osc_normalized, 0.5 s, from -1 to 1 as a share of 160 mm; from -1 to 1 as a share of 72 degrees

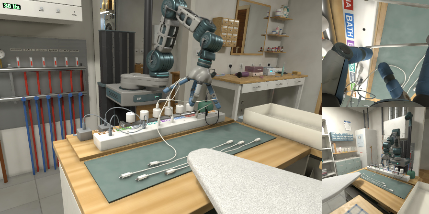R 487 83 944, -13 -19 -97, 82 -58 0, 20, tips 0 -20 158, 120 0 142, 0 20 157, -124 0 138. Base. Camera 1180 -541 1180, -80 53 -28, 54 84 4

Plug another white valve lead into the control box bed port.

[0.293, 0.409, 0.062, 0.208, -0.145, -0.001, 0.75, 0.000, 0.000, -0.006, 0.041, 0.000, -0.049, 0.000, 0.000, 0.000, 0.000, 0.000, 0.000, -0.002, 0.000, 0.000]
